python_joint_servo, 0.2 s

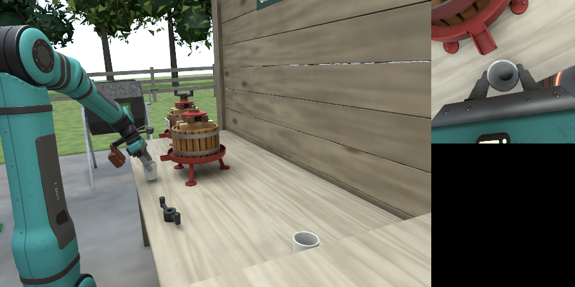R joints -47 -1 120 -29 61 -83, 503 340 67, 35 -24 -91, -57 -82 0, 57. Camera 2 -716 457, 61 75 -26, 77 -64 -5
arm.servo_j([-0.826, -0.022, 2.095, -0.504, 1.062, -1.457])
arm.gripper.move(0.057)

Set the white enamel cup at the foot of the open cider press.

arm.servo_j([-0.822, -0.020, 2.094, -0.505, 1.060, -1.460])
arm.gripper.move(0.047)
